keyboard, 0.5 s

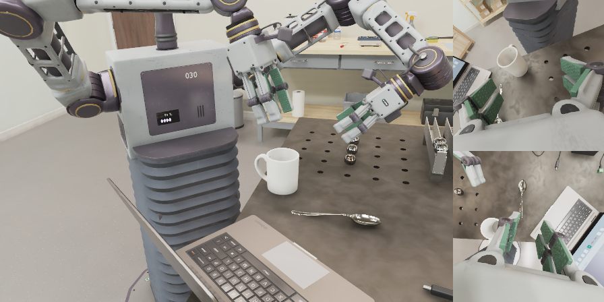R 81 234 696, 34 93 -17, -55 4 -84, 42. L 262 344 842, -76 63 15, 31 16 94, 112. Camera 1437, -2 42 91, 100 6 0

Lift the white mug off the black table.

R> d35 f39 s6 k5 q9 l4 x4 L> a18 f43 s23 i9 q12 j13
